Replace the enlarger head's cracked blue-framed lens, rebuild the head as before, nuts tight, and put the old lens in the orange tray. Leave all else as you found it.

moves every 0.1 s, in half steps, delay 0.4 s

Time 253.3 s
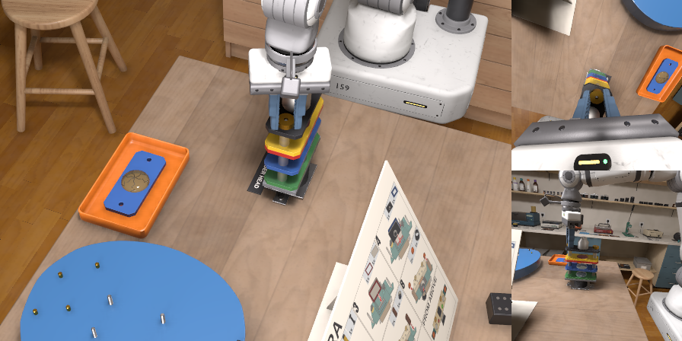C550 R513705450500600500400500507023e550637523

R497500497499614498500
R497500497499614498500
R497500497499614498500
R497498497499614498500
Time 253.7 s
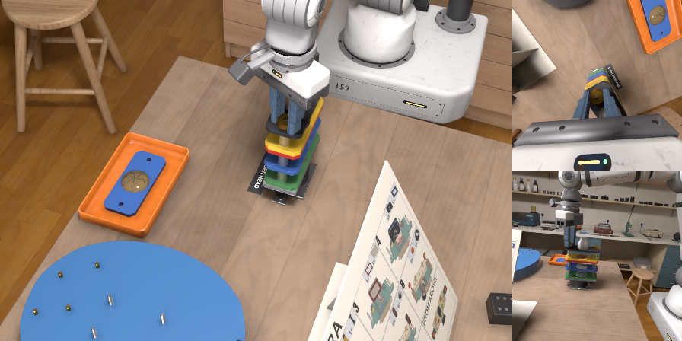C550 R513705450499600500431500572023e550637523

R497498497499612498500
R497500497499612498500
R497500497501614498500
R497500497501614498500
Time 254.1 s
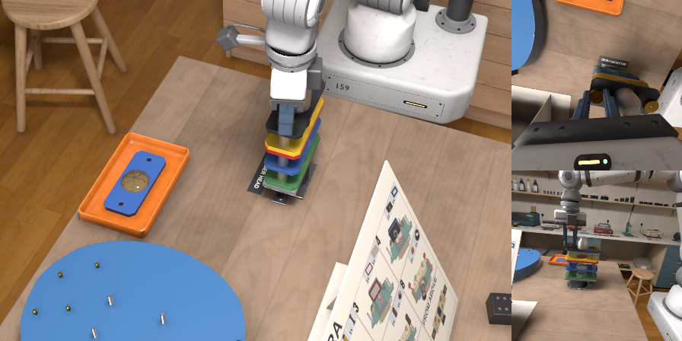C550 R513705450499600500519500598023e550637523

R497500497501614498500
R497500497502606499510
R497500497502566499500
R497498497499524498500
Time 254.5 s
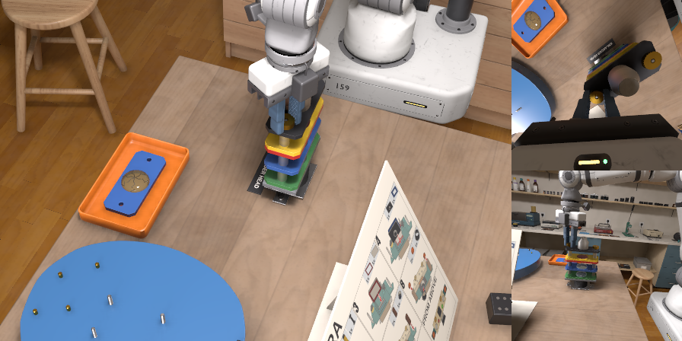C550 R513705450500600500586500551023e550637523

hold
hold
hold
R498500494500454500500
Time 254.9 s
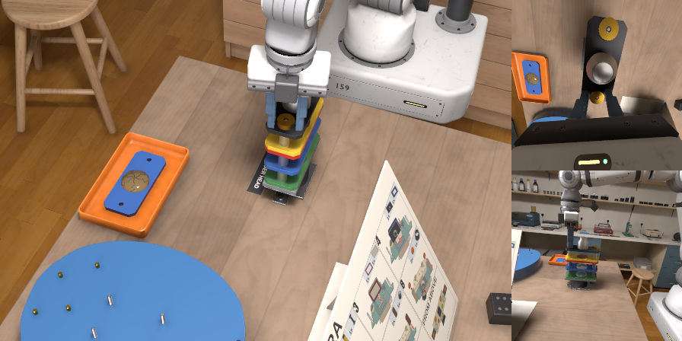C550 R513705450499600500599501486031e550637523

R498500494501406502500
R498500494501388502500
R497500497500386500500
R497500497500386500500
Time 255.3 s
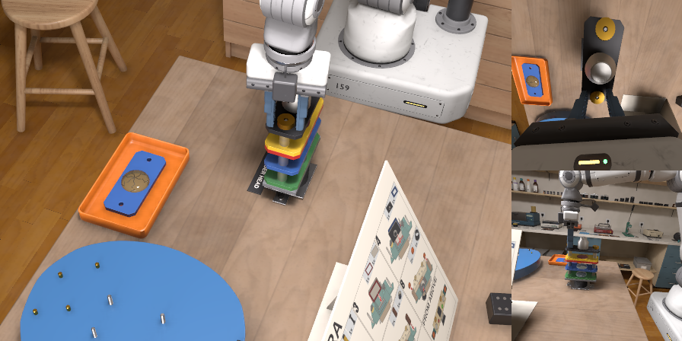C550 R513705450500600500598500482033e550637524

R496500495500386500500
R498500494500386500500
R496500495500388500500
R497500497500388500500
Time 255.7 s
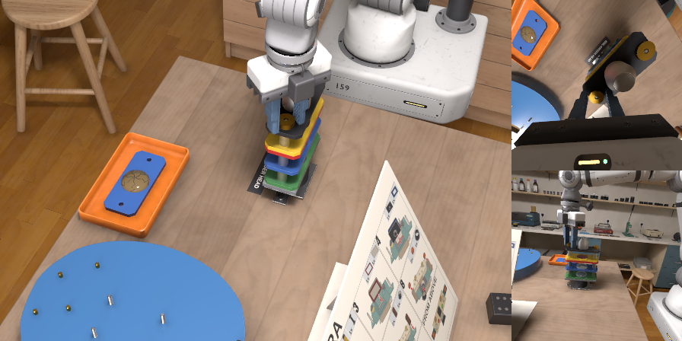C550 R513705450500600500584500555033e550637523

R499500496500386500500
R499500496500386500500
R496498495498386501500
R496498495498386501500
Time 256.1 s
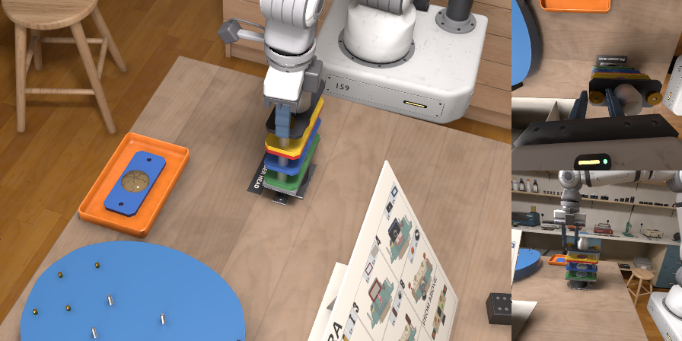C550 R513705450500600500515500599033e549637523

R497500497501388502500
R499500496501388502500
R498500494500386500500
R496500495500386500500
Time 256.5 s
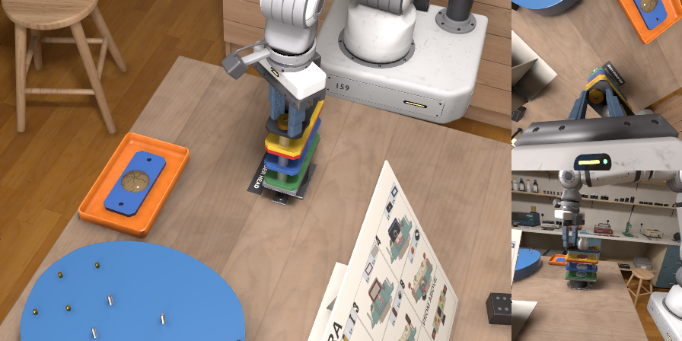C550 R513705450500600500436500577033e549637523

R496500495500386500500
R497500497500386500500
R497500497498388501500
R498500494498388501500
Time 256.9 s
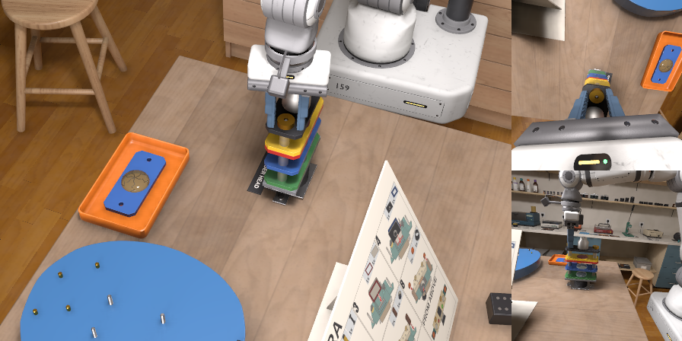C550 R513705450500600500400500503033e550637523

R498498494501386502500
R496500495501386502500
R497500497500386500500
R497500497500388500500
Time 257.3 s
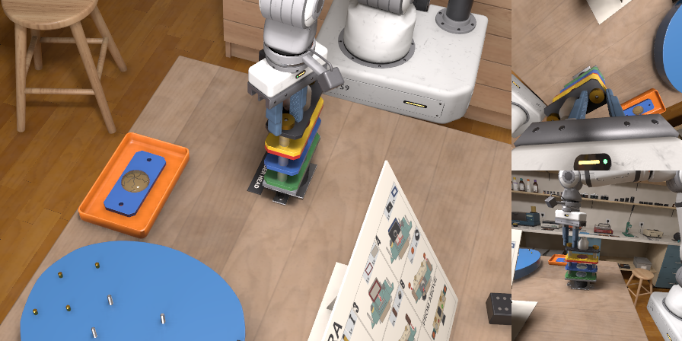C550 R513705450500600500432500427033e549637523

R498498494498394501467
R498498494498434501500
R497500497500476500500
R497500497
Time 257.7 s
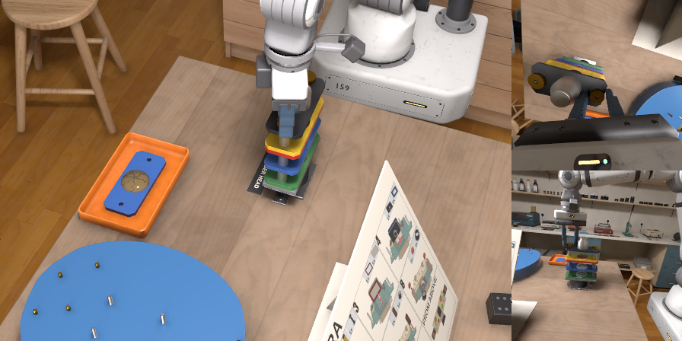C550 R513705450500600500510500400033e549637523

hold
hold
R497500497500548500500
R497500497502594499500
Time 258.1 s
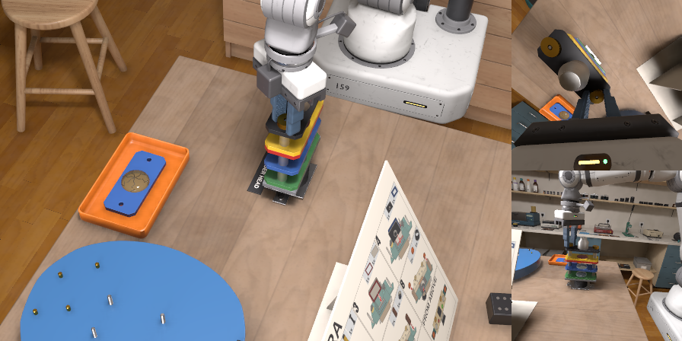C550 R513705450500600500556500417025e550637523

R497500497502612499500
R497500497502614499500
R497500497502614499500
R497500497501614498500
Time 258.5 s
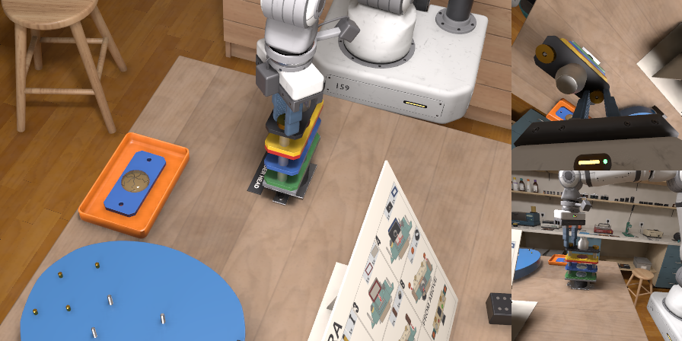C550 R513705450500600500545500411024e550637523

R497500497501614498500
R497500497502614499500
R497500497502612499500
R497500497502612499500
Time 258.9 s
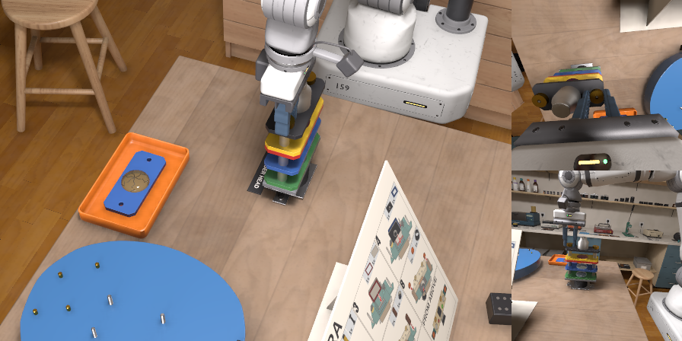C550 R513705450500600500454500411024e550637523

R497500497499614498500
R497500497499614498500
R497500497502614499500
R497500497502614499500
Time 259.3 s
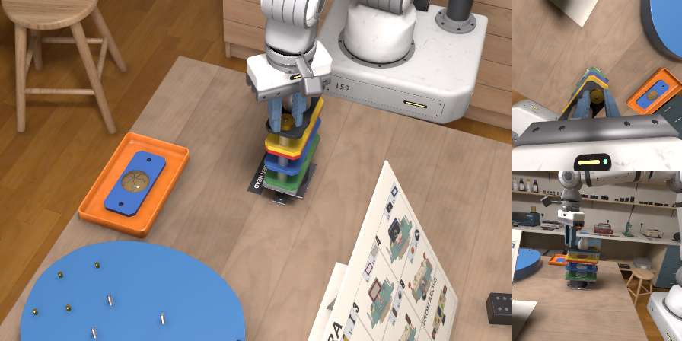C550 R513705450500600500403500475024e550637523

R497500497501614498500
R497500497501614498500
R497500497499614498500
R495500497500612500500
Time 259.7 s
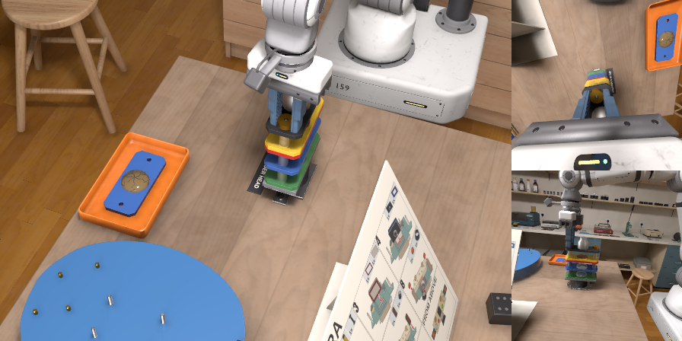C550 R513705450500600500417500556023e550637523

R495500497502612499500
R495500497502614499500
R495500497501614498500
R495500497501614498500
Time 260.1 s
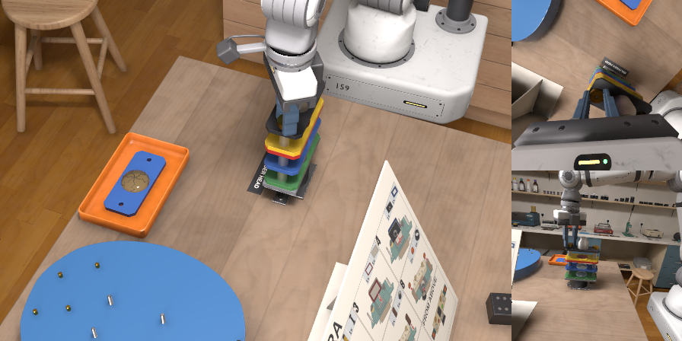C550 R513705450500600500477500597023e550637523

R495500497502614499500
R496500499502614499500
R496500499502614499500
R498500499502606499510
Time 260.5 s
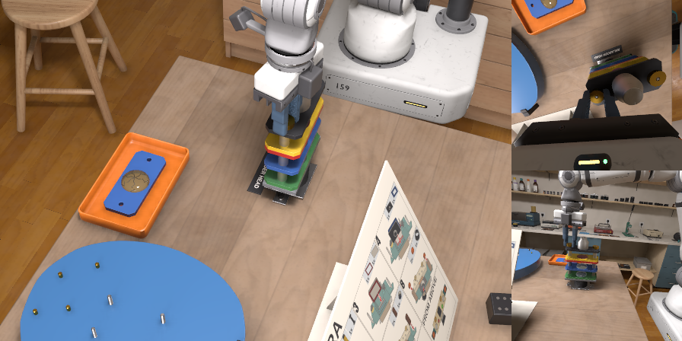C550 R513705450500600500557500582023e550637523

R498500499502566499500
R498500499501524498500
hold
hold
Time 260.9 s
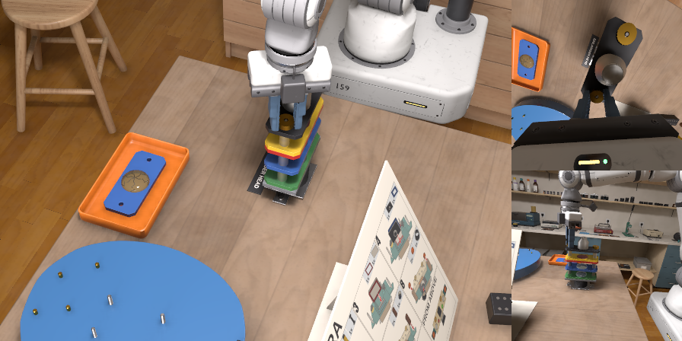C550 R513705450500600500600500501023e550637523

hold
R496500495501452502500
R496500495501406502500
R498500494500388500500
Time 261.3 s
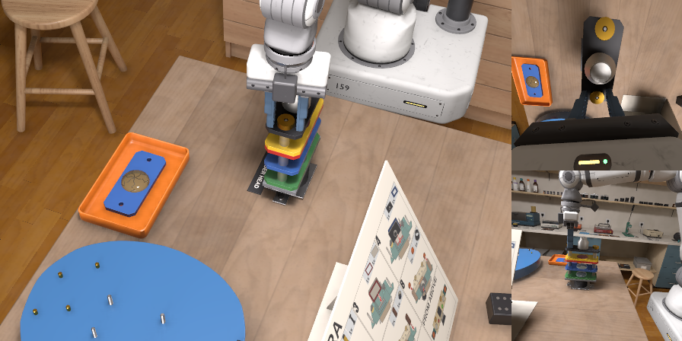C550 R513705450500600500598500481033e550637523

R499500496500386500500
R497500497500386500500
R496498495500388500500
R496498495500388500500
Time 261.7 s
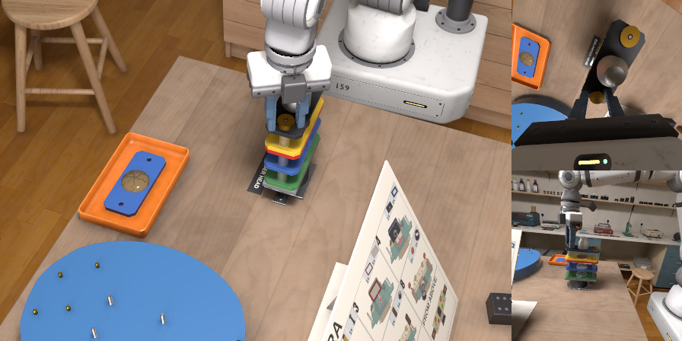C550 R513705450500600500597500526033e550637523

R499500496500386500500
R499500496500386500500
R496500495500386500500
R496500495500386500500
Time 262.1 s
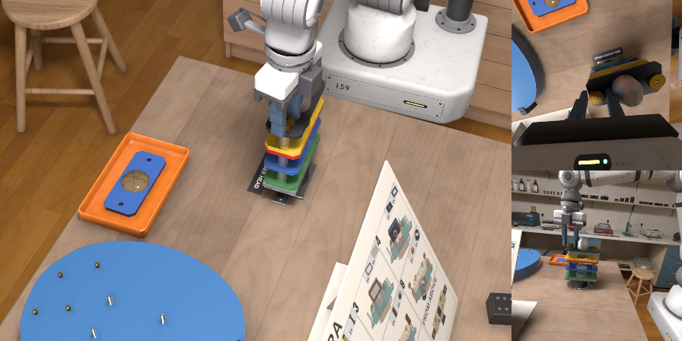C550 R513705450500600500545500589033e549637523

R498500494500386500500
R499500496500388500500
R497500497500388500500
R497500497498386501500
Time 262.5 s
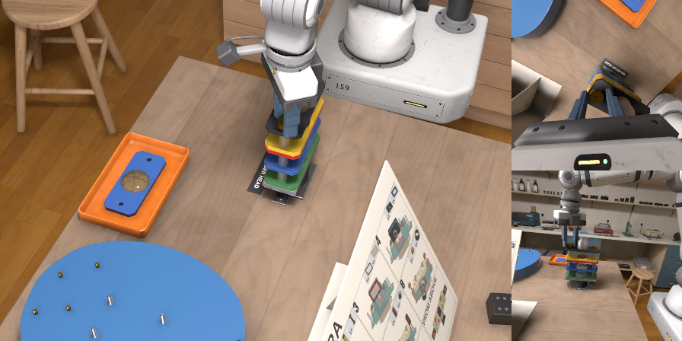C550 R513705450500600500463500593033e550637523

R496498495498386501500
R496498495500386500500
R496500495501386502500
R498500494501388502500
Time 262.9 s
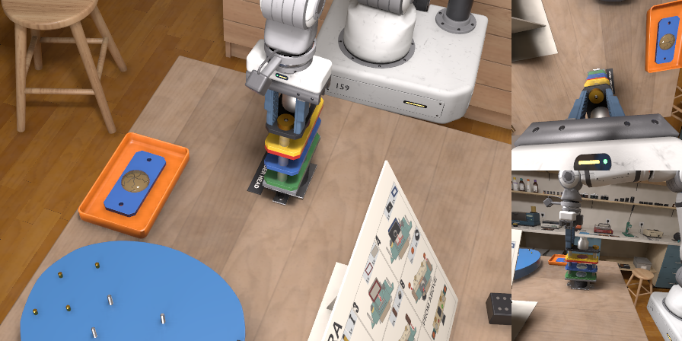C550 R513705450500600500406500534033e549637523

R499500496500388500500
R497500497500386500500
R497500497500386500500
R498498494498386501500
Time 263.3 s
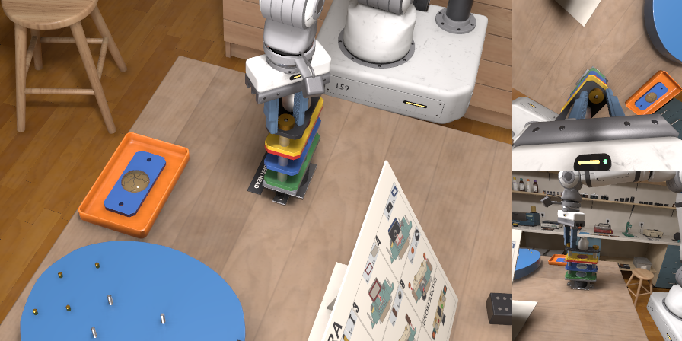C550 R513705450500600500412500452033e549637523

R498500494498386501500
R497500497500388500500
R497500497501396502467
R496500495500434500500
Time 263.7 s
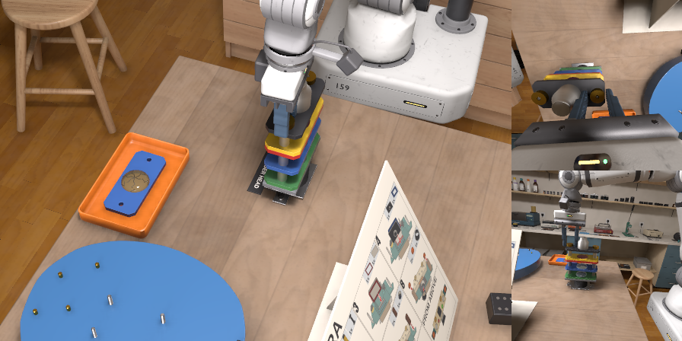C550 R513705450500600500478500402033e549637523

R498500494500476500500
R496500495500496500500
hold
hold
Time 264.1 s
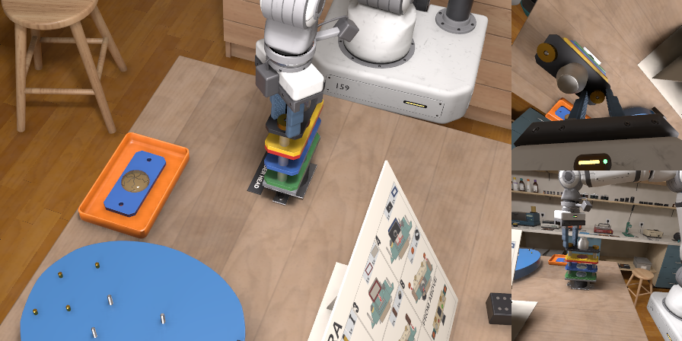C550 R513705450500600500553500415033e550637523

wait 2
R497500497500544500500
R497500497500590500500
R497500497500606500500
R497500497502606499500
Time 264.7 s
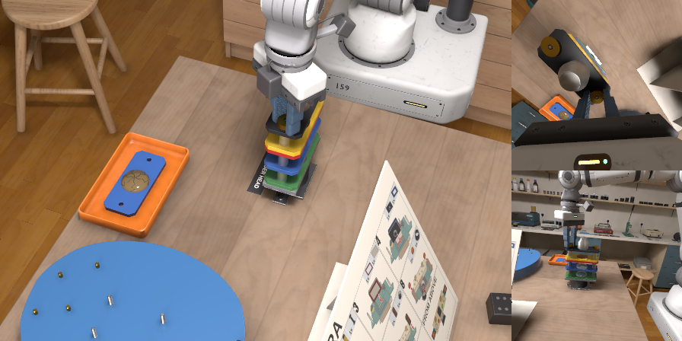C550 R513705450500600500557500418023e549637523

R497500497501608498500
R497500497499608498500
R497500497502606499500
R497500497502606499500
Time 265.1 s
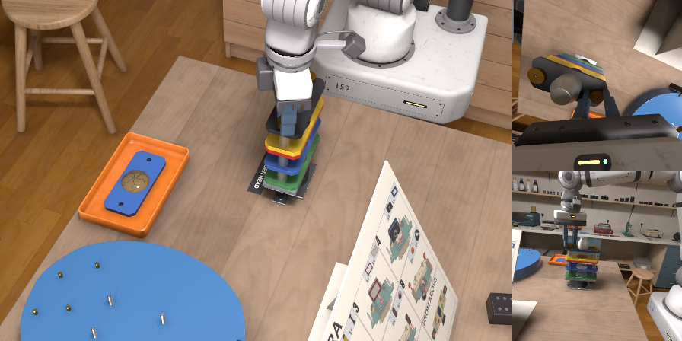C550 R513705450500600500509500400023e550637523

R497500497501606498500
R497500497501606498500
R497500497501608498500
R497500497501608498500
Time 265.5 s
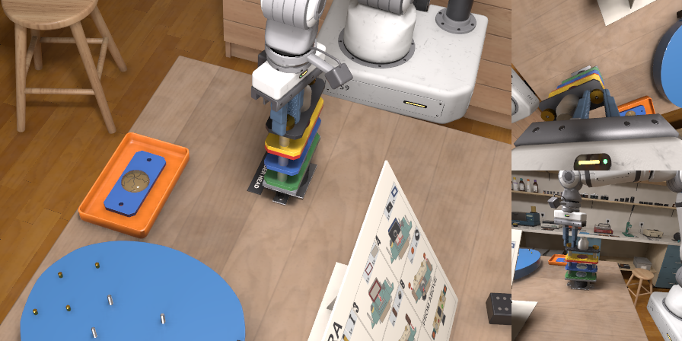C550 R513705450500600500428500431023e550637523

R497500497501606498500
R497500497501606498500
R497500497501606498500
R497500497501606498500
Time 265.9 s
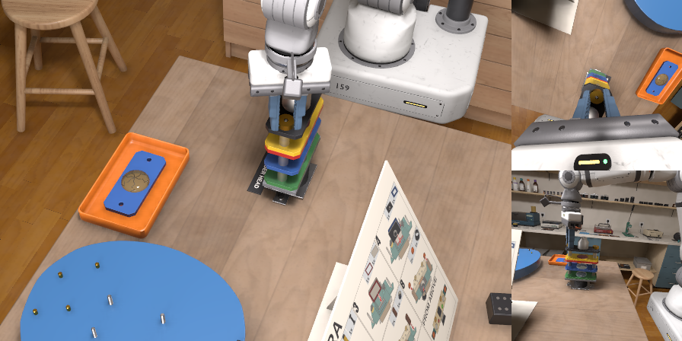C550 R513705450500600500400500493023e550637523

R497500497501606498500
R497500497499608498500
R497500497500608500500
R497500497502608499500
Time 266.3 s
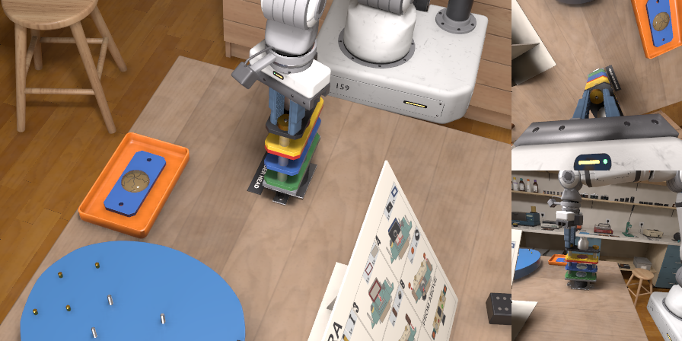C550 R513706450500600500432500573023e550637523

R497500497501608498500
R497500497499608498500
R497500497500610500500
R497500497502602499500
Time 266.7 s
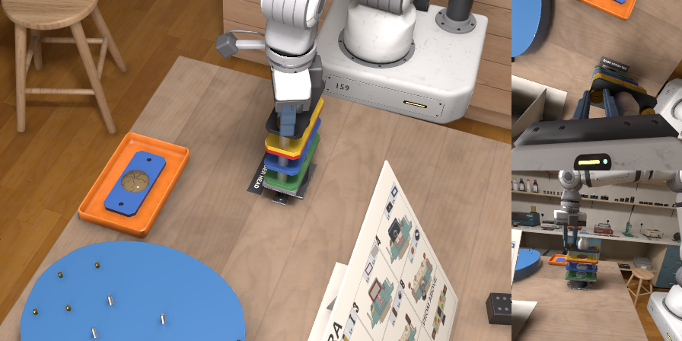C550 R513706450500600500504500600023e550637523

R497500497502566499500
hold
R497500497500508500500
hold
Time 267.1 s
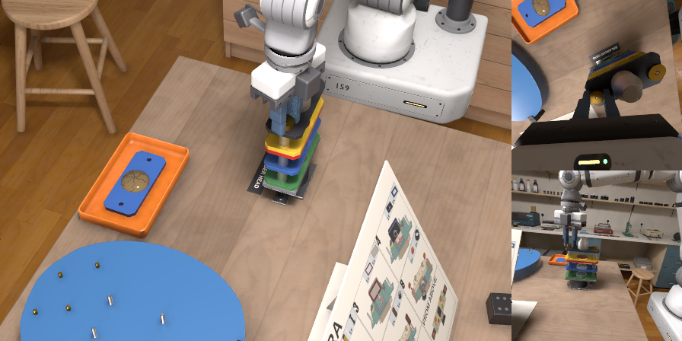C550 R513706450500600500566500575023e550637523

R499500496500504500512
hold
hold
R496498495
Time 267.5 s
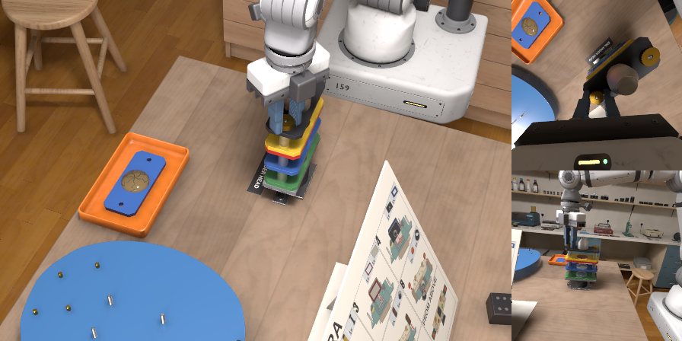C550 R513706450500600500584500554024e549637523

R496496495
R496482495
R496460495
R499432496
